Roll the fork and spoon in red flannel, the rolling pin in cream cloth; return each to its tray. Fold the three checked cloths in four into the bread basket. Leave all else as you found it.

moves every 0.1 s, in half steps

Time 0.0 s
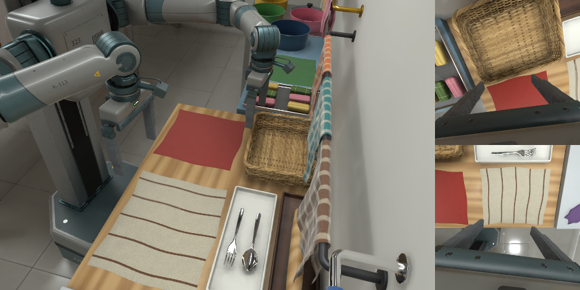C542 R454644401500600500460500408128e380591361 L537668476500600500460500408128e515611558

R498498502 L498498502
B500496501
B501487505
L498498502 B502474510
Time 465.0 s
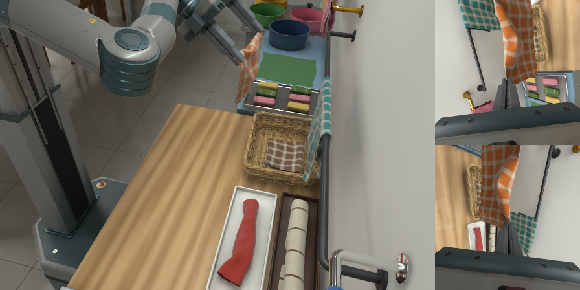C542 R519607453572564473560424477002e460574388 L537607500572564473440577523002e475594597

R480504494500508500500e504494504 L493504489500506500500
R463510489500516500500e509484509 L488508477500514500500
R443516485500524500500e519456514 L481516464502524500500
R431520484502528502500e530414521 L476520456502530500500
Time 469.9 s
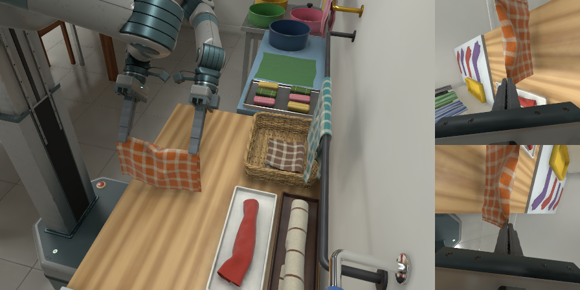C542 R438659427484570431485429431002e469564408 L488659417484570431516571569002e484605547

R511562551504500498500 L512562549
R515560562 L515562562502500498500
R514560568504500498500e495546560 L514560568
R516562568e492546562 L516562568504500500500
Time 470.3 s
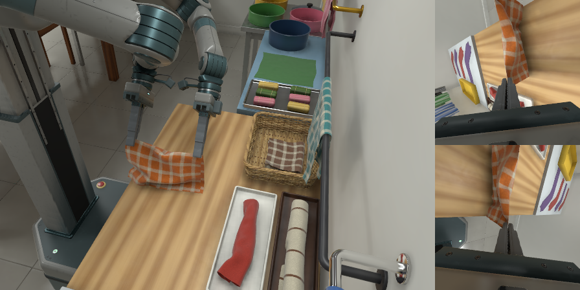C542 R440670437484571432484430430002e468573417 L490670426485571432516570570002e481608554

R516562566e490546561 L516564566
R516564564504500498500e483556553 L514564564504500500500
R514562564e474568540 L514562564
R515558562504500498500e472566538 L515558562502500498500
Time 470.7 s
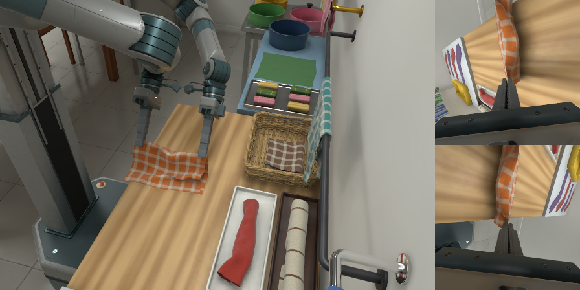C542 R444681449484572433484431429002e466583426 L494681438485573433516569571002e478611561

R513556559e474558544 L513554559502500498500
R513552557504498496500e474554540 L513550557504500498500
R513546553e471556534 L511546553
R510538545504500498500 L512538547504500498500
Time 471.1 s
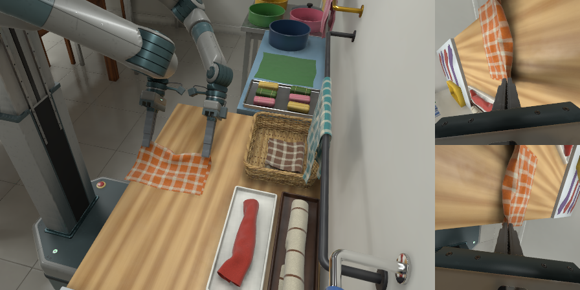C542 R446691459485573434484432428002e461593434 L496691448485574434516568572002e475613566

R509528537504500498500 L509528539504500498500
R507520531 L505520531
R504514524504500498500 L504514522504500498500
R501508514504500498500 L503506514
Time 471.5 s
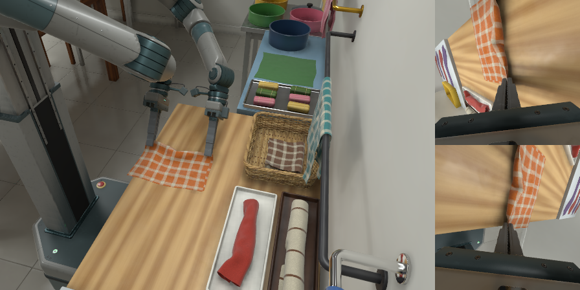C542 R448695465485575435484433427002e458598438 L498695454485575435517566573002e474613569

hold
hold
L496498498
hold
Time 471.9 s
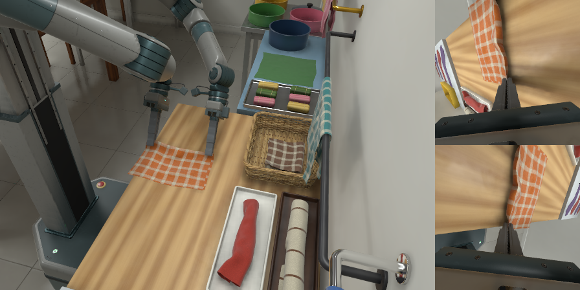C542 R448696466486576436483435426002e458598438 L498695455486576436517565574002e474613569

hold
hold
hold
L496498498
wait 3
R496498500 L496498500
R494500499500500500510 L494500499500500500504
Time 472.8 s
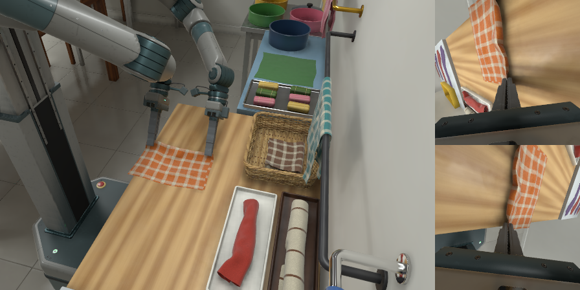C542 R448696466486576436483435426007e458598438 L498695455486576436517565574002e474613569

R492500499500500500504 L492498499
R494498497 L492496497500500500510
R495494493500500500510 L495494493
R495492489500500500514 L495492491500500500504
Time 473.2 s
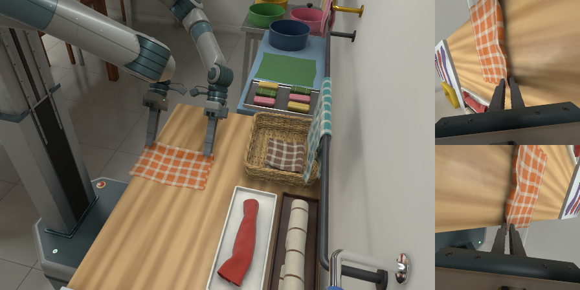C542 R447695465486576436483434426017e458598438 L497695454486575436517566574016e474613570

R497492492 L497492492
R497492494 L496492496
R498490498 L498490498
R498488502500500500505 L498488502500500500505
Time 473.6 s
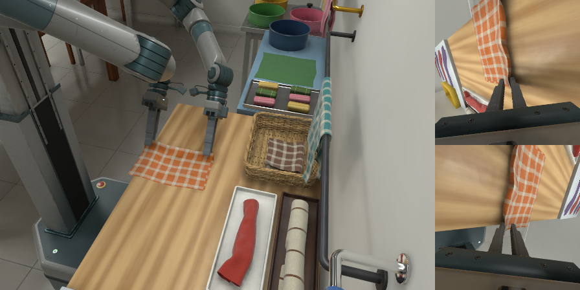C542 R447694465486576436484434426017e458597437 L497694453485575436517566574016e474613569

R501478510502500498500 L501478510502500500500
R502470518504500498500 L502468518504500498500
R504464522506500499500 L504462522506500499500
R502466522 L502464522
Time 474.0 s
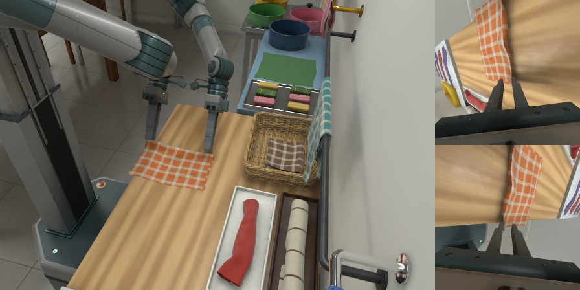C542 R448690467486577438483436425022e460595437 L498690456486577437517564575021e475610572

R501476516 L501476516
R499486508502500500503 L497486508502500500503
L498496502
R498498498
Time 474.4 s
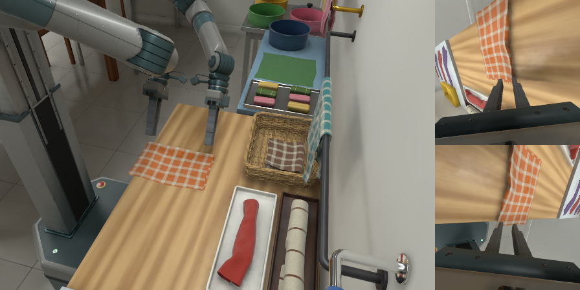C542 R448687470486578439483437424025e461593437 L498687458486578439517563576024e476608574

hold
hold
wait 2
R497492494506494499500 L496490504502494498500
R497484488514488497503 L493482507502488498503
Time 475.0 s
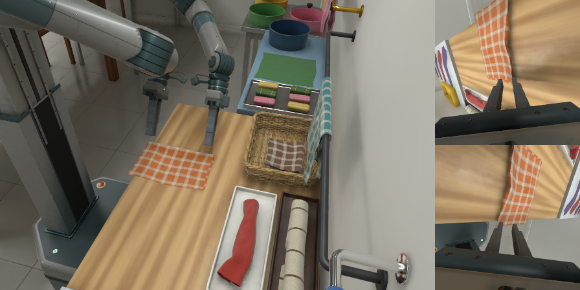C542 R448687469487578439484438423025e461593436 L498687459486578439517563576024e476608575

R498476482522482498500 L489474513504482498500
R496472478526476498500e520458432 L484470517504478500503
R496470474528472499500e519454425 L480468518504476500500
R495470471526470498503e517452423 L478468520504472500503
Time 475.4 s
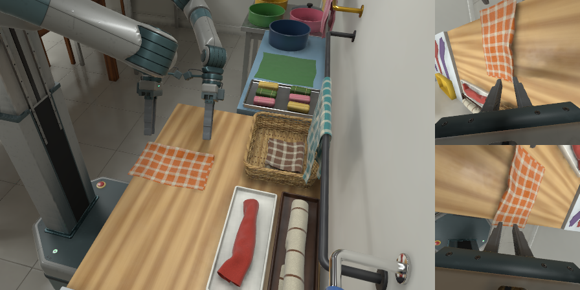C542 R448683466495586450494450414028e464586425 L496682461494579439507561579030e475607580

R493472469524468498500 L474470518504470500500
R493476469520466500500 L474472518504470498500
R493484467514466499500 L473478514502470498500
R491490467508466501504 L473484512500470498504
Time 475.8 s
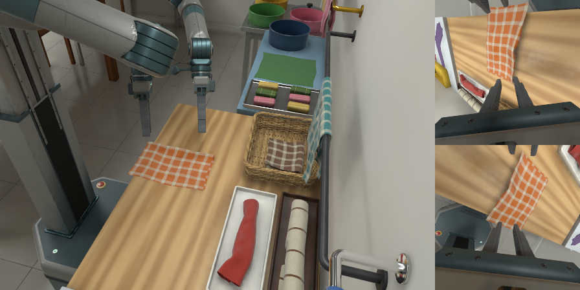C542 R447679461505592462511461408031e466580414 L492678465505581441493559581033e470609586

R489496465502466500500 L469490509500468500500
R489498463500466500500 L465492509498468500500
R489498461498466500500 L463492507498468500500
R488498459498464500503e497492472 L461492507496468498504
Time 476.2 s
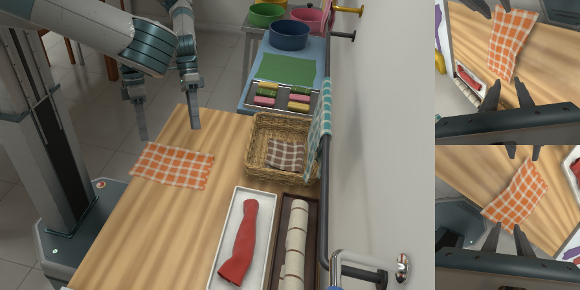C542 R446678456511593464528462412035e466577409 L487676466515580442480559578037e462616588

R485498461496464500500e489508465 L459492506496466498500
R485498461496462500500e484518460 L457494508496466498500
R485500463494464499500e485518467 L455494508496466498500
R487500465494464497504e487514469 L455494508496466498504
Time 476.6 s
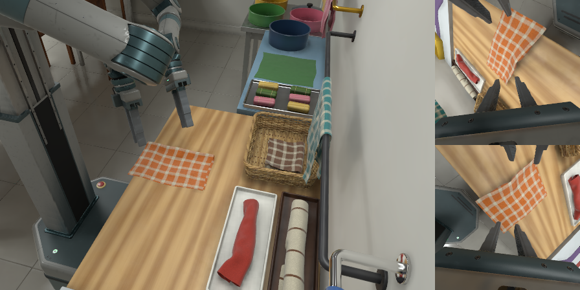C542 R444678448520592466549461422038e464579403 L480675468528579445464561570041e451624589

R489498469494464495500e490508475 L455494508494466495500
R489498471497464494500e488510475 L457496508494466495500
R488498475497466492500e490512481 L455498506496466498500
R488500477495468489503e486522479 L453498504496468498505
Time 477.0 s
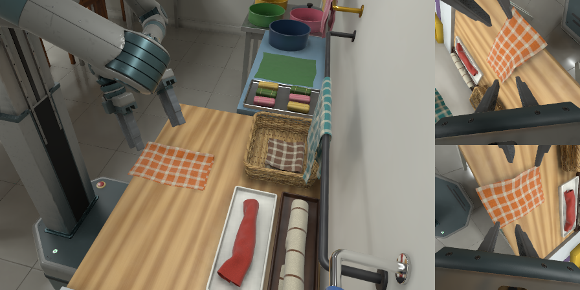C542 R442678443530590469563457435042e462581399 L472675469540577450452564560045e437632587

R490502481495468488500e480532478 L452500500496468498500
R489504483493466487500e472542475 L450504499494468497500
R487506485493466485500e470546475 L448508493494466497500
R487508485493466483504e466548477 L447510491494468497504
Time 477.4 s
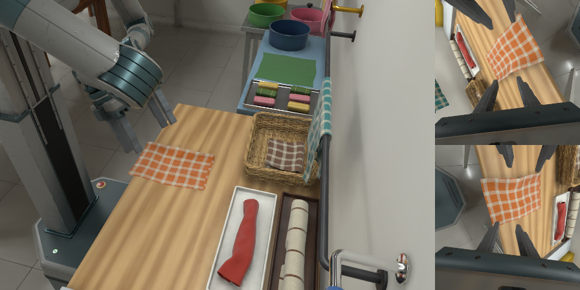C542 R441679440542587473571450450045e458588395 L464675469550575456442566547050e422640582

R487510489494466481500e466550481 L447514489496468498500
R489512491492468479500e460554476 L447514489496468498500
R488514495494472479500e450560471 L449516487496470496500
R490516497494474481500e439562462 L449520487496472496504
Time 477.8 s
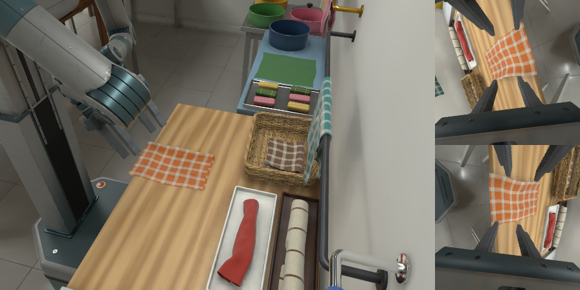C542 R439681438556580480573440466049e451597392 L455678467558573465435568534054e406645574

R490526501494476481500e430568457 L449532487497472494500
R490538503494478481503e423568461 L447546485497472494500
R490544503494480481500e428564469 L451554486497476494500
R492542503495484484500e440550478 L459552488498480496500
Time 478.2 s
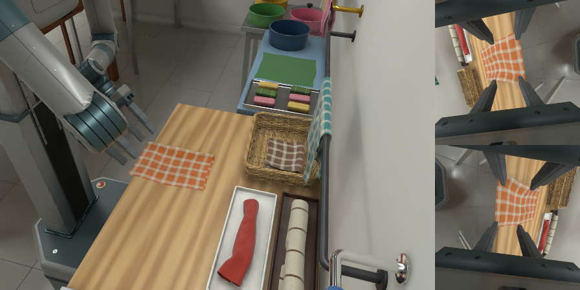C542 R437687438567573485570431479052e439609385 L447685465566570473433571522058e392648566

R496528504497490490500e463530489 L474536494
L488518497500494498503
hold
hold
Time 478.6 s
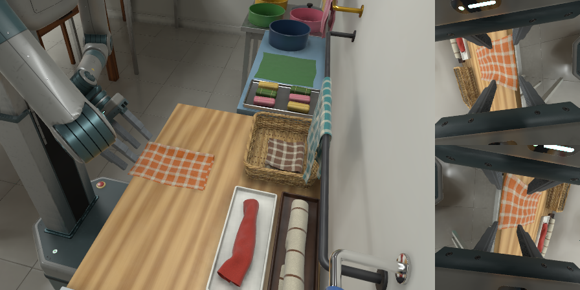C542 R437691439571569487567428483052e434613384 L444690464569569477433572518061e387648563

hold
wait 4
R498500502
R500500504 L502498504
hold
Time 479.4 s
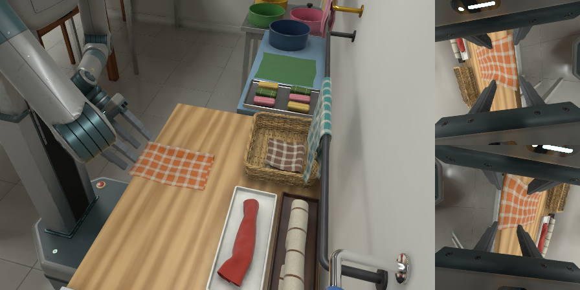C542 R437691439571570487567428482052e434613384 L444690464568569477433572518061e387648563

hold
L500500502
hold
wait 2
R498514502500500498500e481514492 L498514504
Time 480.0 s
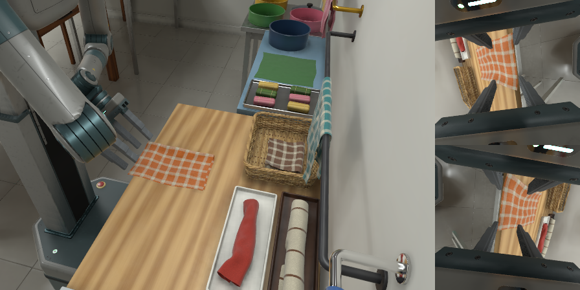C542 R437691439571570487567428482052e434613384 L444690464568569477433572518061e388648564

R496528504498500496500e461528486 L497528506498500498500
R496542504499500494500e447536483 L497540506498500496500
R498540502e445534483 L497542506499500494500
R504530500e457522482 L504532502
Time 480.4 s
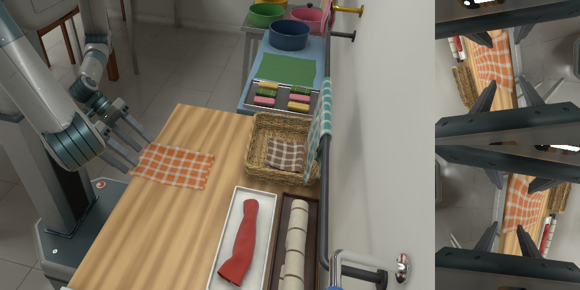C542 R437697440572568486565426483052e427618382 L444696465570568476435574517061e388648565

R514516497500500498500e472510479 L516518499
R531506493e480498472 L531504493
R539500489500500500491e481492468 L539498491500500500491
R529496493e479494470 L529496495
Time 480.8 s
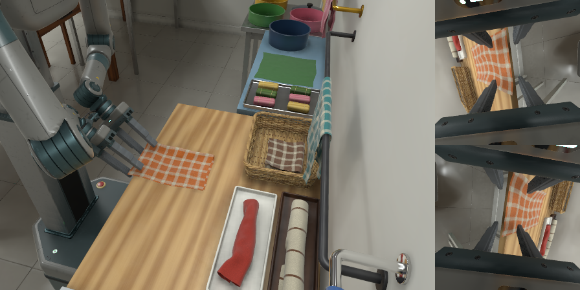C542 R440699439573567486565426483051e422619377 L448698464571567476435574517059e390648564

R512492499500498500488e476500478 L512494497500500500486
R496492502e475508486 L496492502
R494486503500500498492e475508488 L492486503498500498487
R492486503500500498500e475508490 L489490505
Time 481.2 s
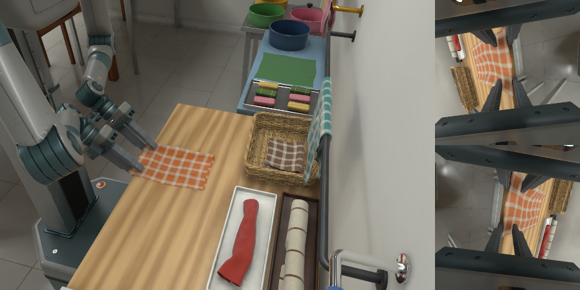C542 R442698438572568487565426483025e418620374 L449698464570567476435574517027e391648564

R494486503500500498490e475506490 L492488503498500498487
R494490503e475508490 L490494503500500500500
R496492502500500498484e475508490 L494492501500500498484
R494498501e475510492 L492500503
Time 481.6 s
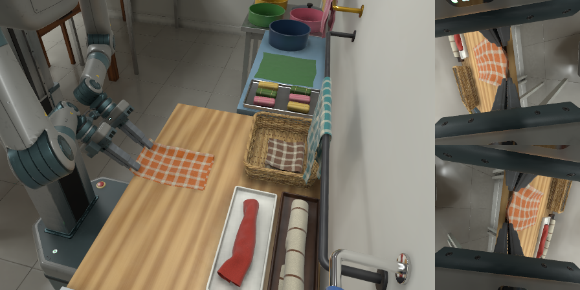C542 R441697439573567487565426483002e414621372 L448696464571567476435574517002e390648564

R494502503e474510494 L492504503
R494502503
R496502502
hold
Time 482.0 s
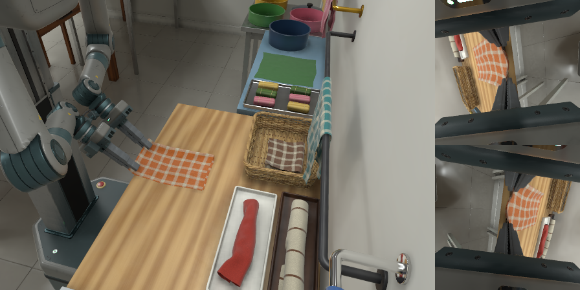C542 R441697439573567487564426483002e410622371 L447697464571566476436575517002e389648564

hold
Re492504497
Re484506495 L498502502
hold
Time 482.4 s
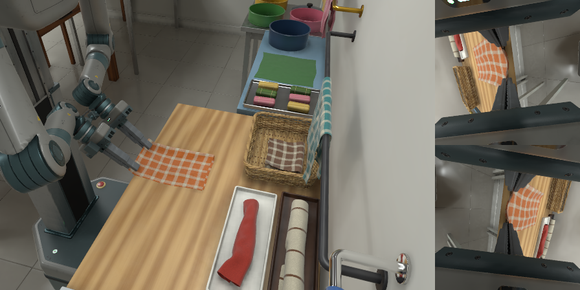C542 R441697439573566487564425483002e409623371 L447697464571566476436575517002e389648564

hold
hold
R504484500500500504500e489496489 L506484501500500504500
R512466497e484490478 L512464499501500506500
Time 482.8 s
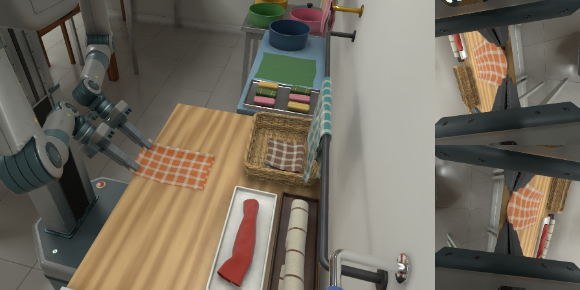C542 R441697439573567487565426483002e408623370 L447697464571566476436575517002e389648565

R522444496501500506500e495480471 L523442494501500506500
R529430493e511470471 L529430493502500504500
R535422493502500504500e527464472 L535422491502500504500
R539418491e532460475 L539420491502500504500
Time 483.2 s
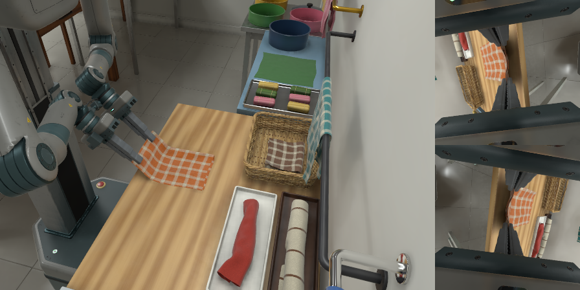C542 R444688438571569487567428482002e408618365 L451687463569569477433572518002e393648562

R547414494500500504500e538458477 L547414492502500504500
R553412495500500504500e544454482 L553412495
R556412497e548452484 L556410497500500502500
R560412497500500502500e549450486 L560412499500500502500
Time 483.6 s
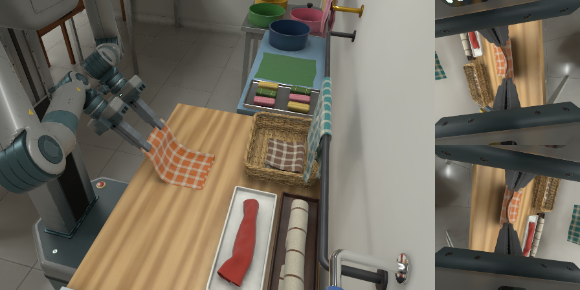C542 R454671436569571488569430482002e416611362 L461671462567571477431570518002e400649557

R564414500e551450491 L564414500500500502500
R568418504e553452495 L568420502
R573422513e558454505 L573422511
R578422521500500500500e565454516 L578422521
